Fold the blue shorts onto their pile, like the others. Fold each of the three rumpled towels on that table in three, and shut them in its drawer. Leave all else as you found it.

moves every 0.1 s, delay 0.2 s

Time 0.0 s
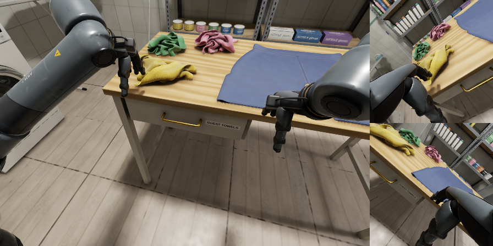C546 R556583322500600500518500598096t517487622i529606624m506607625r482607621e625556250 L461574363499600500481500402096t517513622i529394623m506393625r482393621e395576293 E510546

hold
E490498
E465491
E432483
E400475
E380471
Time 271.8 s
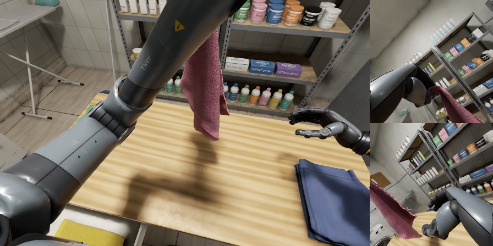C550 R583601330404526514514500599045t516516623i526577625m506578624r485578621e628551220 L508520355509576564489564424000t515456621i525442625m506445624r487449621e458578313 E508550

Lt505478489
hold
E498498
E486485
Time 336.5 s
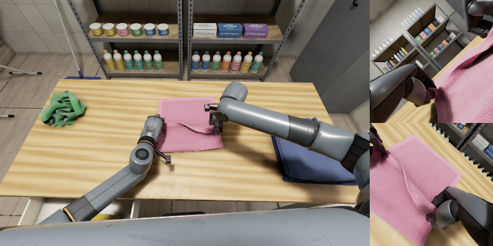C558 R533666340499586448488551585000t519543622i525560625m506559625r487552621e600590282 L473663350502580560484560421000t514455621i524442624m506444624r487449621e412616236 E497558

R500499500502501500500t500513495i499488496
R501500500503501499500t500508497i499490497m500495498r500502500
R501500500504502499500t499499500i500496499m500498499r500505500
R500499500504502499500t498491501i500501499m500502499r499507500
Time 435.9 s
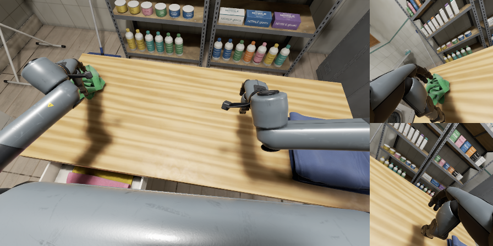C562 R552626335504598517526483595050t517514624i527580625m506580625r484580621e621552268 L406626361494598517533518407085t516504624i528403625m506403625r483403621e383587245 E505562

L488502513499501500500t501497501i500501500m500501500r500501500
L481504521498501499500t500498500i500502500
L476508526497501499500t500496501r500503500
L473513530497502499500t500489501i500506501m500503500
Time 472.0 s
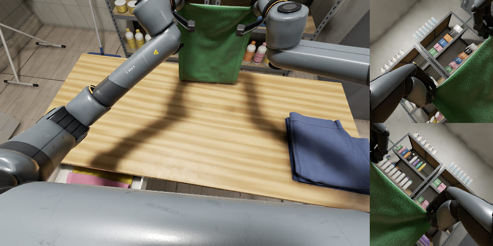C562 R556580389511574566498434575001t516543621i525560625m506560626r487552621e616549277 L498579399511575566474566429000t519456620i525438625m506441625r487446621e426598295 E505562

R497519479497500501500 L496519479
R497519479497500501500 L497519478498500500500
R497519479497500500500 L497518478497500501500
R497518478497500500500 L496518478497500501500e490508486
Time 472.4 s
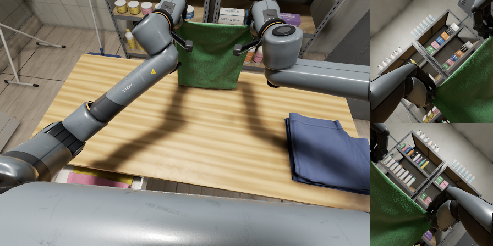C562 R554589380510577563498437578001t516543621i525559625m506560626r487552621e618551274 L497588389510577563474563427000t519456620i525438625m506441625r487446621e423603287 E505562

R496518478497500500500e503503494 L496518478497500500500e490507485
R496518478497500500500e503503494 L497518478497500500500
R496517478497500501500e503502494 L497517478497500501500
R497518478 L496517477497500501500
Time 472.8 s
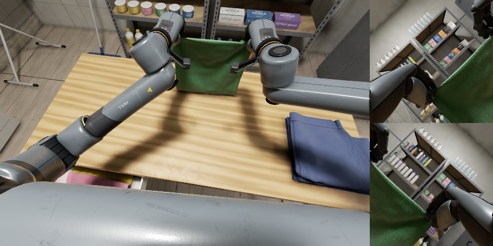C562 R553597371510580559499441580001t516543621i525559625m506560626r487552621e619552271 L495595380510580560474560424000t519456620i525438625m506441625r487446621e419607280 E505562

R497518477497500500500 L496517477497500500500
R497518477496500500500 L497517477496500500500
R497517478496500500500 L497517478496500501500
R496517478496500501500t504522490 L496517478496500501500
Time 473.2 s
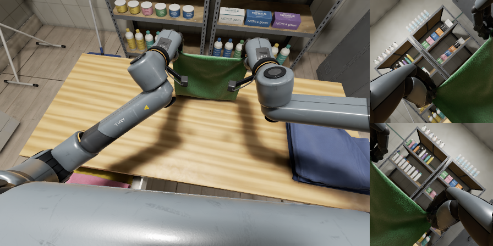C562 R551605361509582556499444583001t516542621i525559625m506560626r487552621e621554268 L494603370509582556473556422000t519456620i525438625m506441625r487446621e415610271 E505562

R496517478496500501500 L496517477496500501500
R496516477496500500500 L497516477496500501500
R497516477496500500500e501503496 L497516477496500501500e492500484
R497517477495500501500e500504496 L496516477495500501500
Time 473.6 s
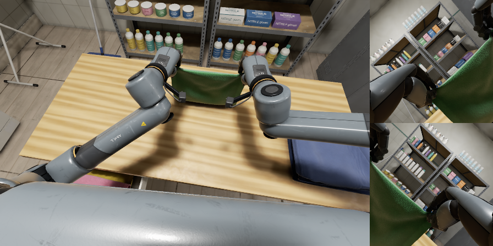C562 R549612351508586551500449586001t516542621i525559625m506560626r487552621e622557265 L492611360508585551473551419000t519456620i525438625m506441625r487446621e413612263 E505562

R496516477496500501500e500505496 L496516477495500500500
R496517477496500501500 L496516477496500500500
R496516477495500501500 L497516476496500501500
R496516476495500500500 L497516476496500501500
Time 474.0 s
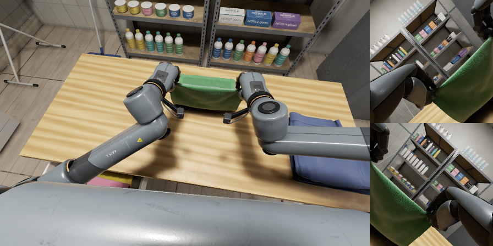C562 R548620340508589546500454589001t516542621i525559625m506560626r487552621e622559263 L490618349507589546472546415000t519456620i525438625m506441625r487446621e410612255 E505562

R497516476496500500500 L496515476496500501500
R496515477496500501500 L496515476495500501500
R496515477496500501500 L496515476495500501500
R497515476495500500500e500505497 L496515476495500501500
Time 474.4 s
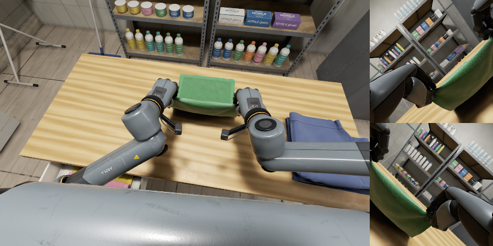C562 R546626331507591541500459591001t516542621i525559625m506560626r487552621e623562260 L489625340506591541472541413000t519456620i525439625m506441625r487446621e407612246 E505562

R497515476495500500500e500505497 L497514476495500500500
R496514477495500501500e499507496 L496514477495500500500
R496515476495500501500e500507495 L496515476495500501500t501481491
R496515476495500501500 L496514475495500501500
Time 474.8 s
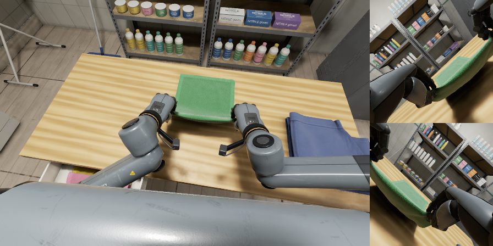C562 R544633319506594534501466594001t516542621i525559625m506560626r487552621e623565258 L487632328505594534472534410000t519456620i525439625m506441624r487446621e405610237 E505562

R496514476495500501500 L496513475495500501500e492492485
R497514476495500501500 L497514476495501501500
R497512478495500500500 L497512479495500501500i498519493
R497510481496500500500 L497510481496500501500
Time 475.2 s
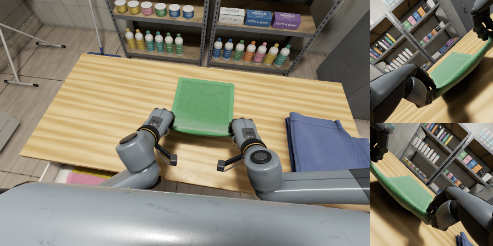C562 R542640308505596527501473596001t516542621i525559625m506560626r487552621e623569256 L485638317504596527471527408000t519456620i525439625m506441624r487446621e402607230 E505562

R498508485497500501500 L498508485497500500500
R499506490 L498505490498500500500m500509496r500501500
R499503495499500500500 L499502495
hold
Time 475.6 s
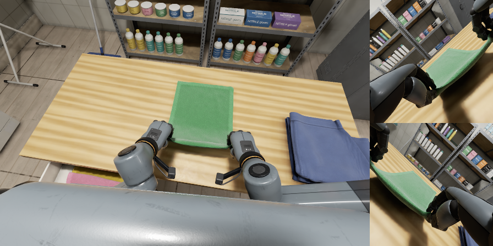C562 R541645300504598521502479598001t516542621i525559625m506559626r487552621e622571253 L484643309503598521471521407000t519456621i525439625m506441624r487446621e401605224 E505562

hold
hold
hold
hold
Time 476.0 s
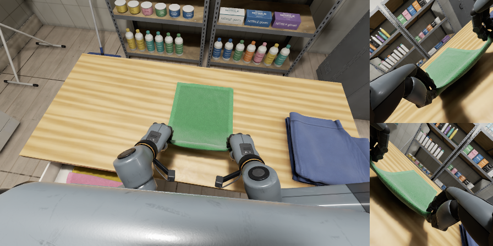C562 R541645298504598520502480598001t516542621i525559625m506559626r487552621e622572253 L484644308503598520471521407000t519456621i525439625m506441624r487447621e400604223 E505562

hold
R500499503501501500500 L500499503
R501498507502501500500 L500498507501499500500
R502497511502501500500 L501497511503499499500
R502497514503501500500e499497507 L502496514504499499500
R502497517504502500500 L502497517504498499500
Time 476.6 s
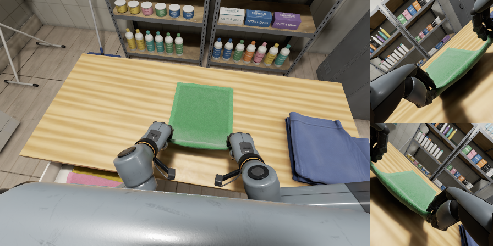C562 R541645300504598522502478598001t516542621i525559625m506559626r487552621e622572253 L484643309503598521471521407000t519456621i525439625m506441624r487447621e401605224 E505562

R503498520505502500500 L502499520504498499500
R503500520505501499500 L502500521505499499500i498519492
R503502520505500499500 L502502520505500499500e503504511
R503504520506500499500 L503504520505500499500e503504511
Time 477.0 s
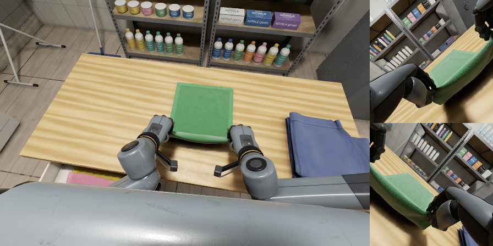C562 R542644307504596527505473596001t516542621i525559625m506559626r487552621e622572256 L485642317504596527474527407000t519456621i525439625m506441624r487447621e403608227 E505562

R503504520506500499500 L503505520505500499500e505505510
R503505520505500499500 L503506519505500499500e506506508
R503507519505500500500 L503507518505500499500t501480491e506505507
R503509518505500500500r500499500 L503508518506500499500e507505507
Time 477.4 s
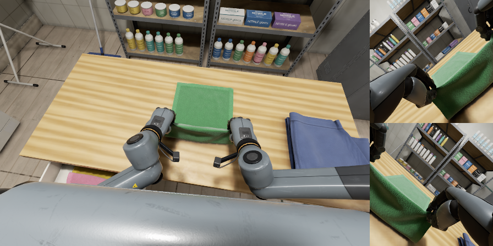C562 R544645316506594535504465594001t516542621i525559625m506560626r487552621e620574258 L486644326506594534474534410000t519456621i525439625m506441625r487447621e405610232 E505562

R503510518505500499500 L503511518505500499500
R503512517505500499500 L503513517505500499500m500510496
R503513517505500499500 L503513516505500499500i498520492
R503514515505500499500e492508508 L502515514505500499500
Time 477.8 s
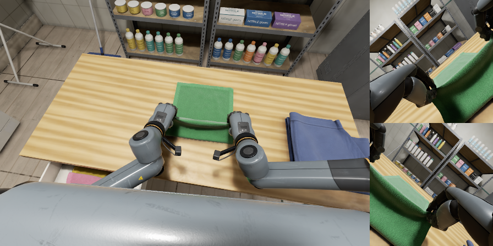C562 R545649325507591542504458591001t516542621i525559625m506560626r487551621e618576261 L488647334507591541475541412000t519456621i525439625m506441625r487447621e408612235 E505562

R502515514504500500500 L502516514504500499500
R502516513504500500500 L501517513503500499500r500501500
R502517512503500499500 L501517512503500499500
R502516510503500499500 L502516509503500500500
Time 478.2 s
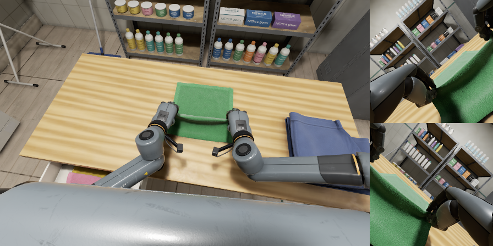C562 R546655332508587548504452588001t516542621i525559625m506560626r487551621e615580264 L489654341508588547476548416000t519456621i525438625m506441625r487447621e413615237 E505562

R501514508 L501514507502500500500e505503505
R501511505502500500500 L500511505502500500500e502501505
R501507503 L500509503e502501503
R500504501 Li498521492e502501501
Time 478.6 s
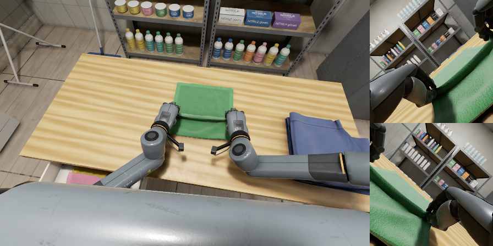C562 R547662337509585551503448585001t516542621i525559625m506560626r487551621e611584265 L490660346508586551476551418000t519456621i525438625m506441625r487448621e417617239 E505562

hold
hold
Lt501480490
hold
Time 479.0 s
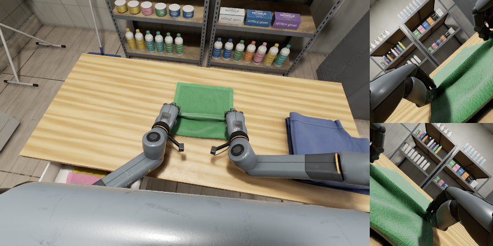C562 R547664338509585553503447585001t516542621i525559625m506560626r487551621e610586266 L490662347508585552476552418000t519456621i525439626m506441625r487448621e418617240 E505562

R500499499 L500499500
R500497498499500500500 L500498499499500500500
R500496496497500501500 L499497498498500500500
R499495495497500501500 L499496497497500500500
R499496494497500500500 L499496497497500500500
R499497493496501501500 L499497497496500500500
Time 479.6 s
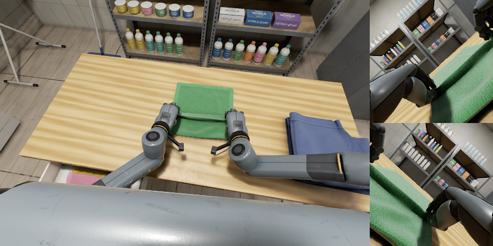C562 R547663337508586551503449586001t516542621i525559625m506560626r487551621e611585265 L490662346508586551476551417000t519456621i525439626m506441625r487448621e417617239 E505562

R499499493495501501500 L499499497495500501500
R499501494494501501500 L500499497494499501500
R499502494494501501500e502495502 L500501497494499501500m500511495
R500503495495501501500 L500502497495499500500
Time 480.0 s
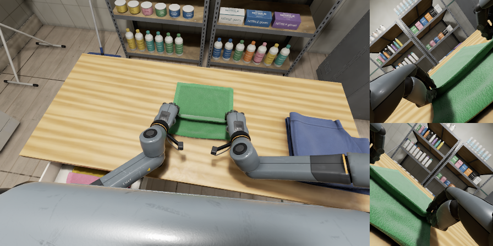C562 R546662334508589545505454589001t516542621i525559625m506560626r487551621e613583264 L489661345508589545476546414000t519456621i525439626m506441625r487448621e415616240 E505562

R500503496496500501500 L499502498496499500500
R500502497497500501500 L500501498
L500501499499500500500m500510495
hold
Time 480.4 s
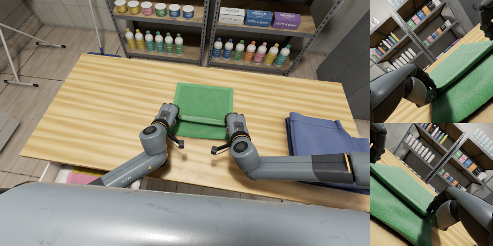C562 R546663331506592538506462592001t516542621i525559625m506560626r487551621e613582264 L489662343507592538477539411000t519456621i525439626m506441625r487448621e415616241 E505562

R500501500
hold
hold
L500499500
R500499500 L500498500
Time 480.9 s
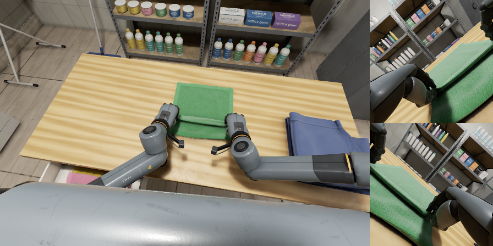C562 R546664331506593537506463593001t516542621i525559625m506560626r487551621e614582264 L489662343507593537477538410000t519456621i525439626m506441625r487448621e415616242 E505562

R500496500 L500496499499500500500
R500493499499500500500 L500492499499500501500
R499490498 L499489498499500501500
R499487497499500500500 L499486496
